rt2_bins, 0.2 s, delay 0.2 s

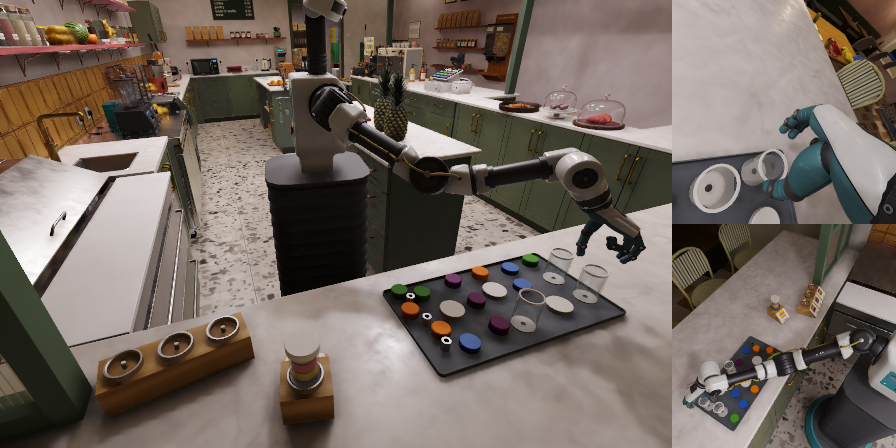R 565 -628 126, 0 0 -100, 90 -44 0, 67, tips 15 7 125, 24 89 126, 6 89 125, -10 40 66, -21 39 60. Base. Camera -144 -1169 580, 14 86 -48, 99 -17 -2

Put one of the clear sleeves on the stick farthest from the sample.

0 128 128 128 128 128 128 100 128 121 128 128 131 128 128 130 128 128 128 129 128 128 129 128 128 128
